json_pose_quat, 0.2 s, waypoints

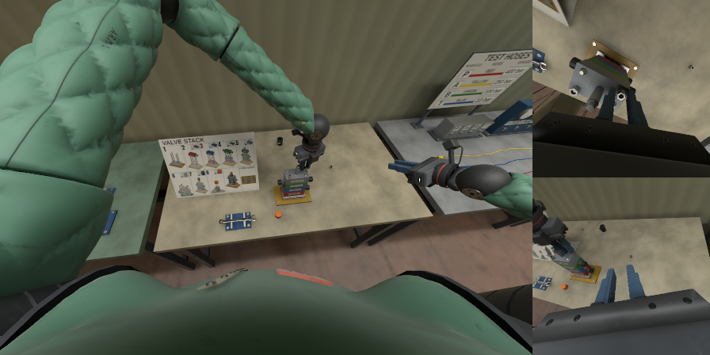R 528 -451 320, 72 39 -57, 48 -88 0, 20. L 603 -161 210, 0 0 -100, 41 -91 0, 20. Base. Head 1 55. Camera 133 -7 809, 57 1 -82, 2 -100 -1
{"right": {"position": [0.528, -0.451, 0.320], "rotation": [0.116, -0.860, -0.219, -0.446], "gripper": 0.020}, "left": {"position": [0.603, -0.161, 0.210], "rotation": [0.001, -0.978, -0.208, 0.002], "gripper": 0.020}, "base": [0.000, 0.000, 0.000], "head": [0.016, 0.962]}

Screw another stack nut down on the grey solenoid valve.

{"left": {"position": [0.603, -0.162, 0.210], "rotation": [0.001, -0.951, -0.310, -0.002]}}
